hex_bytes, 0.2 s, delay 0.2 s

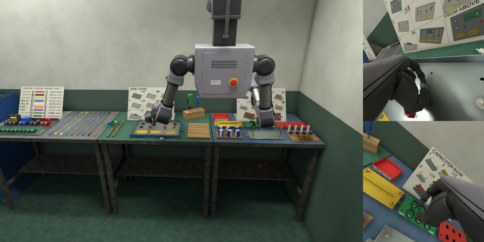R 544 593 1656, 0 100 0, 6 0 100, 3, tips 15 33 124, 22 60 126, 5 43 75, -11 40 66, -27 38 60. L -251 791 1726, -2 100 4, 66 4 -75, 0, tips 15 -35 108, 22 -56 109, 5 -45 63, -12 -42 56, -28 -40 51. Base. Camera 1599, 0 40 92, 100 1 0

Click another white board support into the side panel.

800800800800800800F6480080080080080080080080080080080080080080080080080F8477E6810801FF48037CE7E880082B7E4800800800800800800800800800800800800
